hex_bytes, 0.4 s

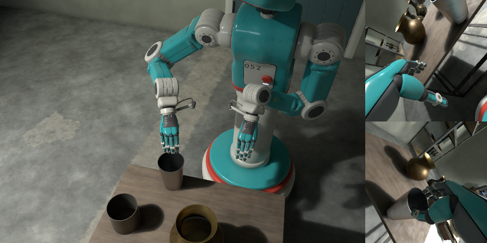R -47 639 569, 4 98 -22, 5 -22 -97, 34, tips 10 9 82, 14 53 82, 3 53 83, -8 53 80, -18 54 72. L 146 689 602, 0 100 1, 37 -1 93, 63, tips 10 8 81, 14 -69 82, 3 -70 83, -8 -70 80, -19 -69 68. Camera 1174, -3 69 72, 100 4 0

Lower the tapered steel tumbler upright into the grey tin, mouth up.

7E87B196E80080080076D800800800800800800800800800800800800800800800800800800800800800000800800800800800800800800800800800800800800800
